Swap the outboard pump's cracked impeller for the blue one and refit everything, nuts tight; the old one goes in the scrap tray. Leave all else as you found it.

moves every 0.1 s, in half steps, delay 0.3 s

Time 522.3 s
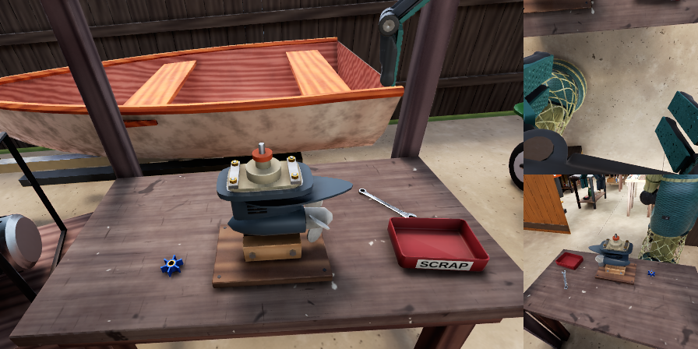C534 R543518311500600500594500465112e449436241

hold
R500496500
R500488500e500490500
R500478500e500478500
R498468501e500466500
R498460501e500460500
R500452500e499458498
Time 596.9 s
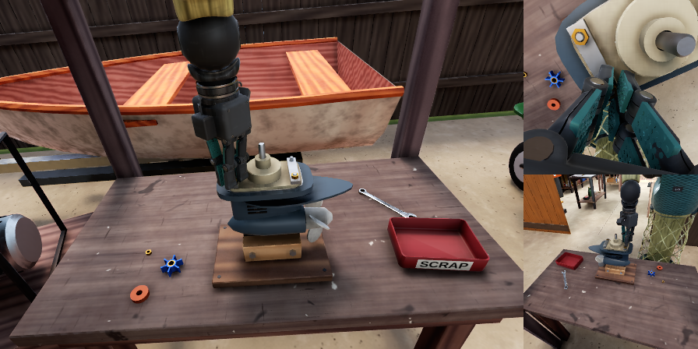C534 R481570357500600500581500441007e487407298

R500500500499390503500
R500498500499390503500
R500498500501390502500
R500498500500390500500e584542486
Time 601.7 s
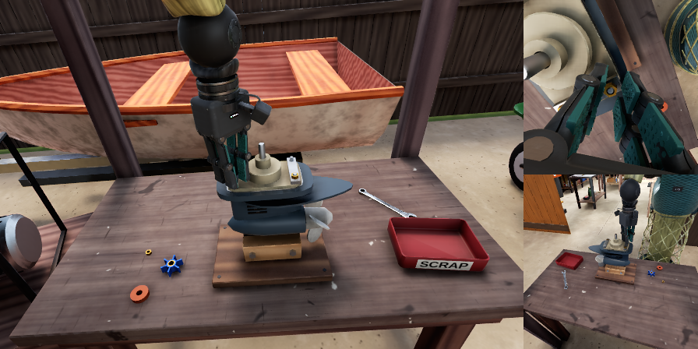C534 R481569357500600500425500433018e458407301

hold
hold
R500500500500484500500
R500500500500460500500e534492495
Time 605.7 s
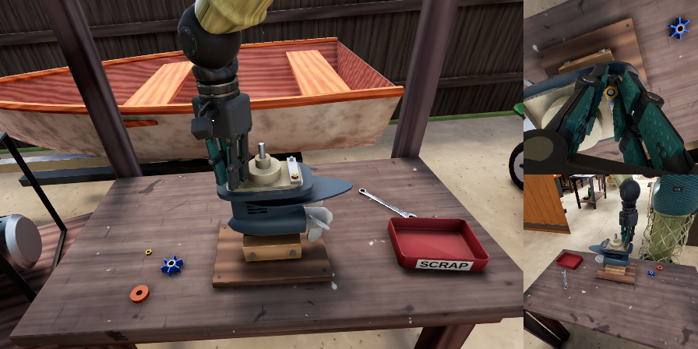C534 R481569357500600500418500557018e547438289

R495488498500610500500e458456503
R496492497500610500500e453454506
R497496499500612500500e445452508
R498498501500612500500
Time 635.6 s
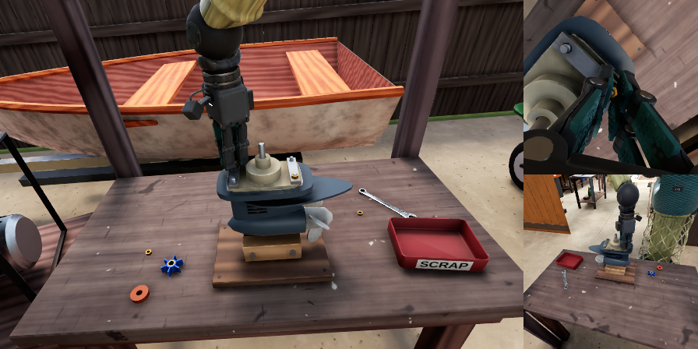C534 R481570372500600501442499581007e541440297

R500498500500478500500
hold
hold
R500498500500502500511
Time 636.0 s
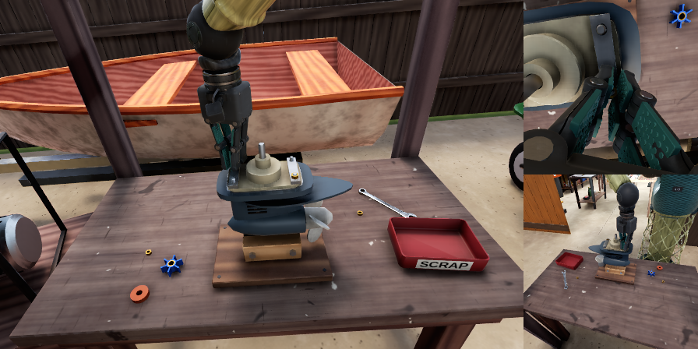C534 R481569372500600501408500539007e547446296

hold
hold
hold
R497500499500508500500
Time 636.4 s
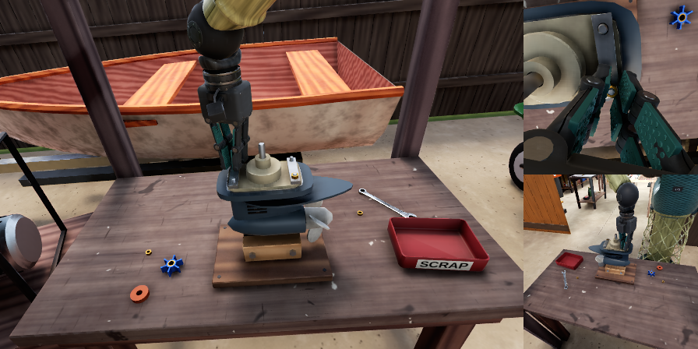C534 R481569372500600501408499539019e547447296

R497496499500544500500e489488501
R498490501500584500500
R496488500500604500500e470462503
R496488500500608500500
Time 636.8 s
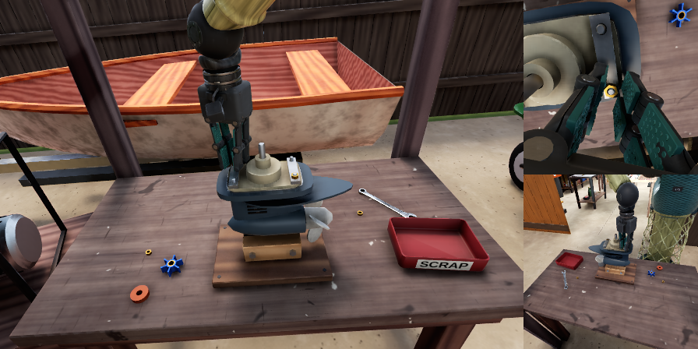C534 R481569372500600501411499545018e547446295

R496494500498610501500
R498498501498612501500e455458509
R500500500500612500500
R500498500500610500500e446458510
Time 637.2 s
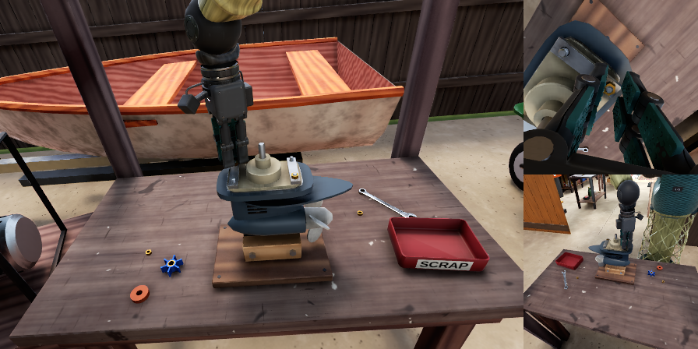C534 R480567372500600501467499594018e541439296

R498498501499610498500
R498500501499610498500e435458511
R498498501500610500500
R499498498500612500500
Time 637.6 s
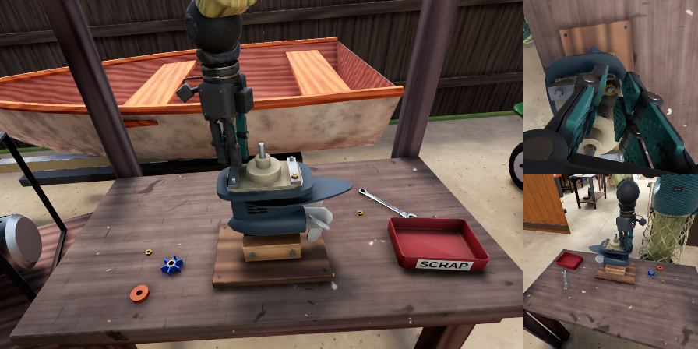C534 R480567372499600500549500587018e530429297

R500498500500610500500
R499500498500610500500e424470512
R500500500500610500500
R500500500500610500500
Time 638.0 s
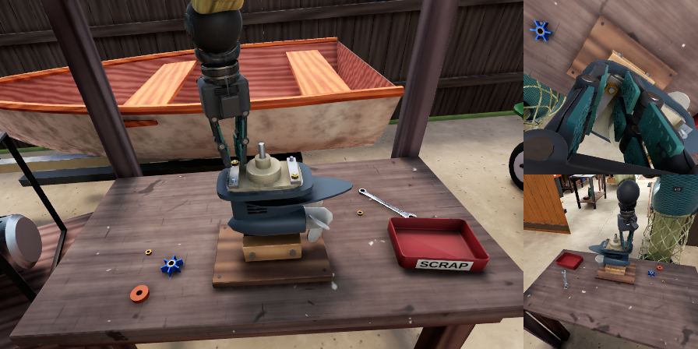C534 R480567372500600500597500522018e514420299

R500498500500610500500
R497498499498610501500e425484510
R499500498498610501500
R502502499499608498500
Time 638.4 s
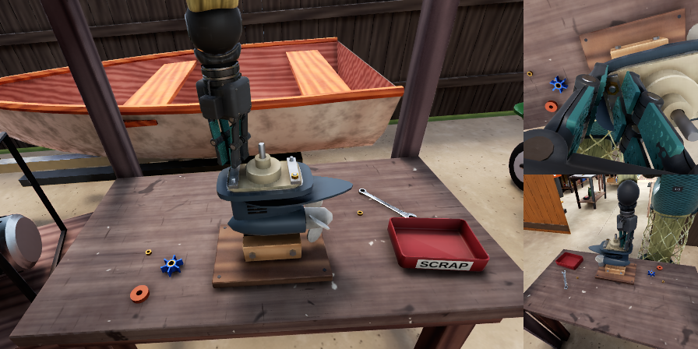C534 R480567372500600501582501443018e497414302

R500502500499608498500e423498511
R500504500500610500500
R502506499500612500500
R502508499500606500500
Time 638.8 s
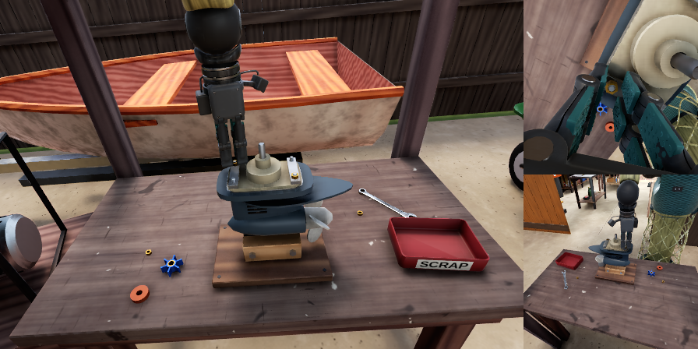C534 R481567372500600500513500401018e479411304

R499508498500590500500
R499506498500566500481
R500504500500538500500
hold
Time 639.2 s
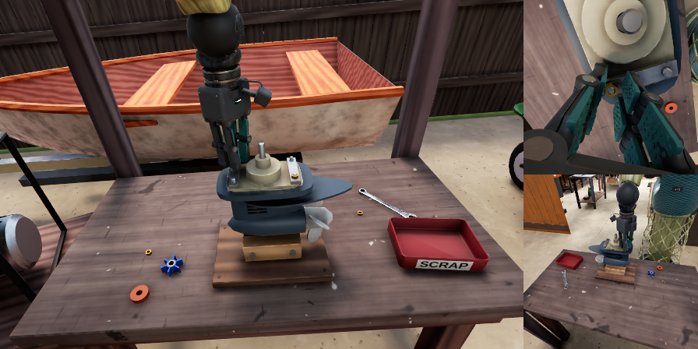C534 R481569372500600500437500423018e463412306

hold
R500500500500496500500
R500500500500476500500
R500500500500452500500e541494496
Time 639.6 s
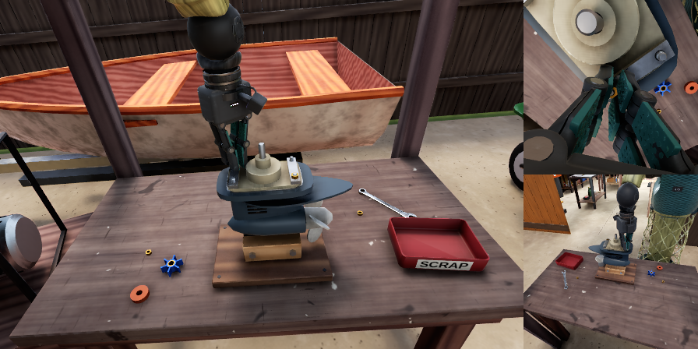C534 R481569372500600500420500440007e456414307

R500500500500424500500
R500500500500400500500
R500500500500390500500
R500500500501390502500e586498491
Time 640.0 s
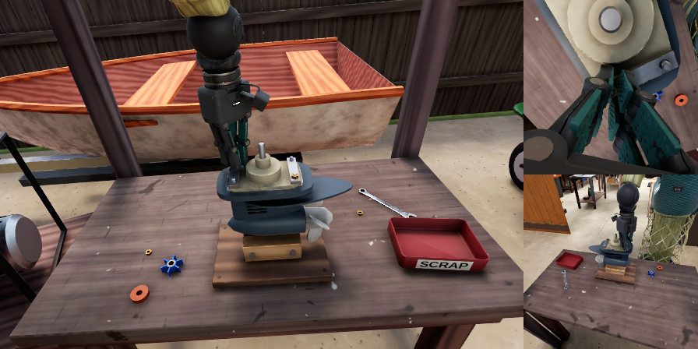C534 R481569372500600500437500422007e460413306

R500500500501392502500
R500500500500390500500e588508490
R500500500498388501500
R500500500499390503500
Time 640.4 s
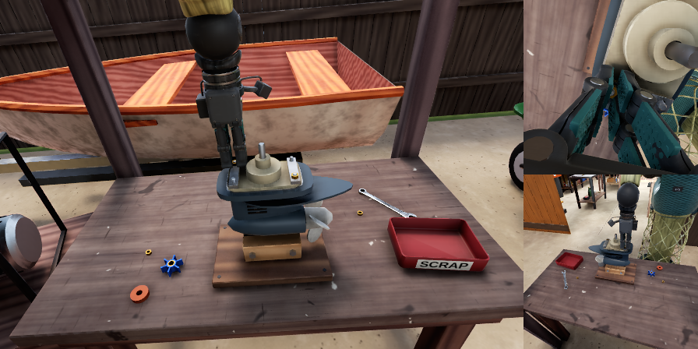C534 R481569372500600500514500401007e475412305

R500500500499390503500
R500500500501390502500
R500500500500390500500
R500500500500390500500e585534489
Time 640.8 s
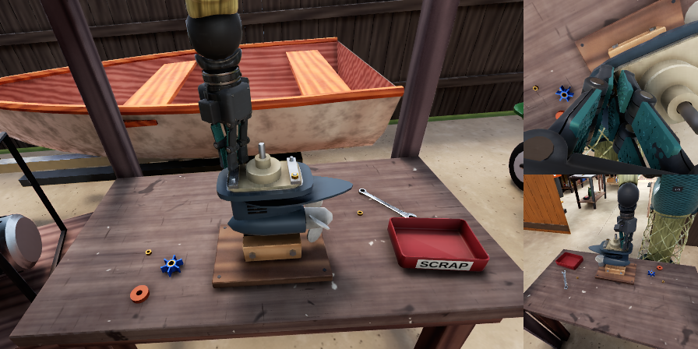C534 R481569372500600500583500444007e493414303

R500500500501390502500
R500500500499392503500
R500500500498392501500
R500500500500390500500e574546489
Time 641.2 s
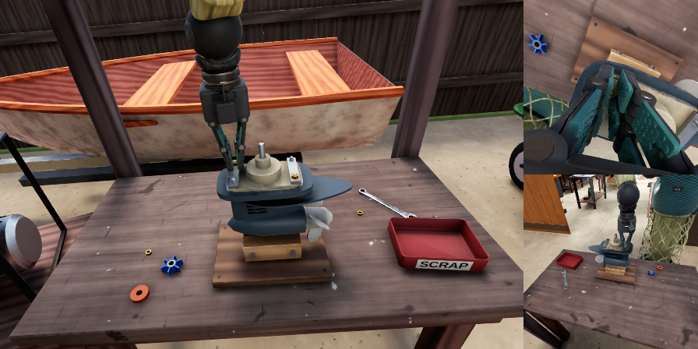C534 R481569372501600500597499525007e510419301

R500500500500390500500
R500500500501390502500
R500500500501388502500e558548489
R500500500500390500500
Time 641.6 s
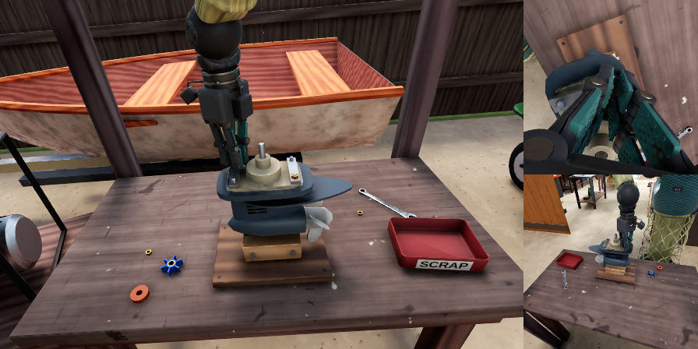C534 R481569372500600500548500588007e527428299

R500500500500392500500e545544491
R500500500500394500500
R500500500498396501500
R500500500498398501500e534540495
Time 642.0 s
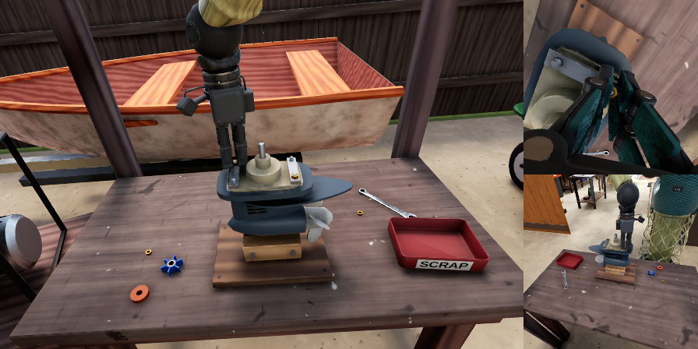C534 R481569372500600501467500594007e538437297

R500500500500426500500
R500500500501468502500
hold
hold
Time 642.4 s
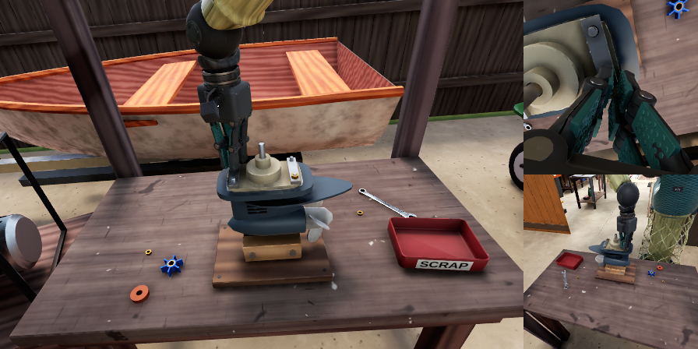C534 R481569372500600500411500545007e546446296

R500500500500502500511
hold
hold
hold
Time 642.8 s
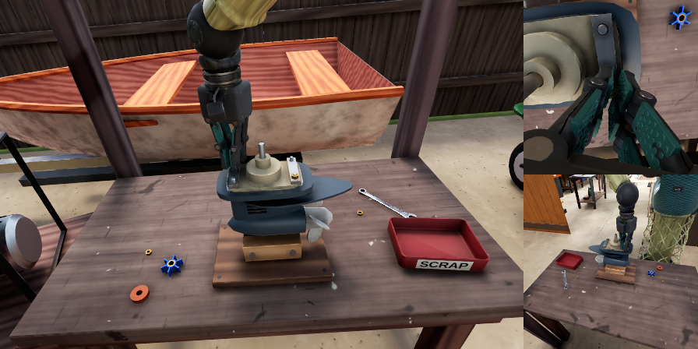C534 R481569372500600501408499539008e548448295

hold
R497496499500532500500
R498490501500574500500
R496488500500600500500e470462503
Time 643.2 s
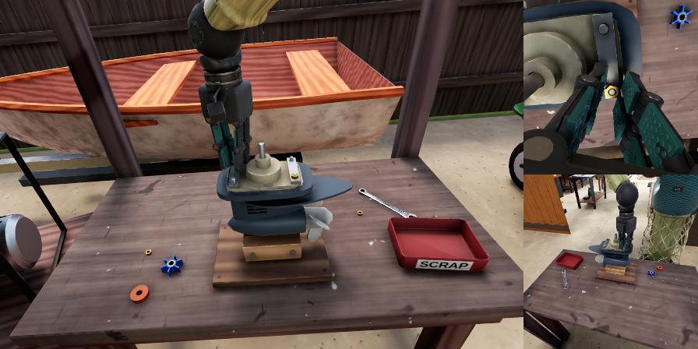C534 R481569372500600501408499539018e548447295

R494488501500610500500e466462505
R497492499498610501500e461460508
R500496500498610501500e456458508
R500500500499610498500
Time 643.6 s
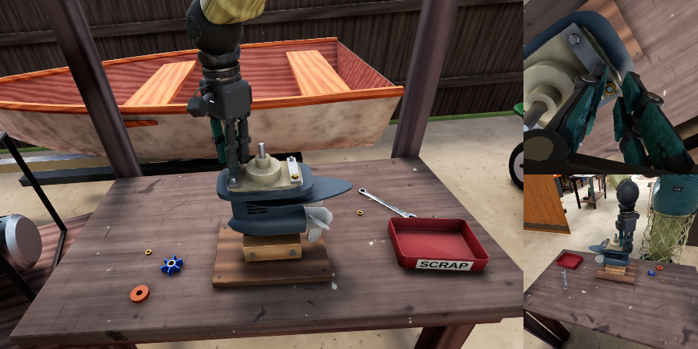C534 R481568372500600501443499582018e544442295

R498498501499610498500e448458509
R497498499500612500500
R500500500500610500500
R500500500500610500500e435458511
